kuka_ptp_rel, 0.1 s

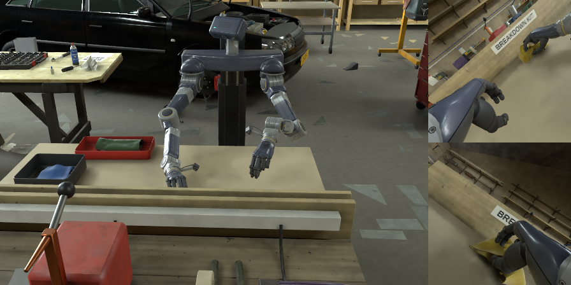R joints 14 70 -88 17 47 21 32, 854 -175 855, 76 22 -62, 59 18 79, 28, tips 15 25 124, 23 69 125, 6 69 125, -10 40 66, -21 39 59. L joints 22 56 -45 73 36 -56 4, 700 109 888, 32 -13 -94, -87 34 -34, 30, tips 15 -24 124, 24 -69 125, 6 -69 125, -10 -40 66, -22 -39 60. Torso joints 471. Base. Camera 2216 21 1744, -90 -5 -43, -5 100 -1

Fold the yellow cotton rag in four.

R: PTP_REL {A1 -0.71, A2 0.24, A3 -0.47, A4 -1.19, A5 -0.26, A6 0.33, A7 1.09}
L: GRIP(29.7)
